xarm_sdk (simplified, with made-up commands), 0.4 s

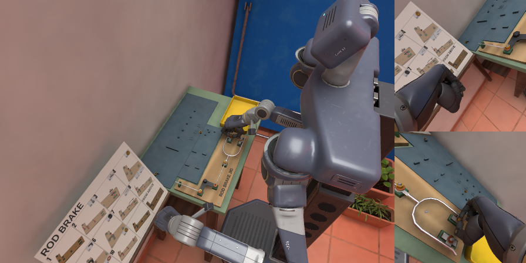R 311 -162 23, 4 0 -100, 99 10 4, 1, tips 17 34 106, 18 57 108, 6 44 69, -10 42 62, -21 41 56. L 361 338 66, -1 0 -100, -90 43 1, 0, tips 21 -44 80, 18 -47 124, 6 -44 74, -10 -40 66, -22 -39 60. Base. Camera 138 635 1005, 26 -59 -76, -92 -39 0
right.set_servo_cartesian([311.3, -162.3, 23.1, 177.9, 0.3, 95.5])
right.set_gripper_position(11)
right.move_thumb(17.4, 34.4, 106.3)
right.move_index(18.4, 56.8, 108.4)
right.move_middle(6.3, 44.5, 69.3)
right.move_ring(-10.2, 41.7, 62.0)
right.move_little(-21.3, 40.8, 56.3)
left.set_servo_cartesian([361.2, 338.0, 66.0, 179.7, 0.0, -115.6])
left.set_gripper_position(0)
left.move_thumb(21.0, -44.3, 80.2)
left.move_index(17.7, -47.0, 124.3)
left.move_middle(5.8, -43.6, 74.3)
left.move_ring(-9.9, -40.2, 66.2)
left.move_little(-22.2, -38.5, 59.7)
base.move(0.0, 0.0, 0.0)

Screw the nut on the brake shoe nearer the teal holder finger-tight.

right.set_servo_cartesian([311.4, -162.0, 23.2, 177.9, 0.4, 95.5])
right.set_gripper_position(30)
right.move_thumb(10.0, 34.3, 105.9)
right.move_index(26.3, 59.0, 107.9)
right.move_middle(6.3, 44.5, 68.6)
right.move_ring(-10.2, 41.7, 62.1)
right.move_little(-20.9, 40.9, 56.3)
left.set_servo_cartesian([361.2, 338.4, 65.9, 179.7, -0.1, -115.6])
left.move_thumb(20.9, -44.1, 80.4)
left.move_index(17.6, -47.6, 124.8)
left.move_middle(5.8, -43.5, 74.2)
left.move_little(-21.9, -38.5, 59.9)
base.move(-0.2, -0.2, 0.0)
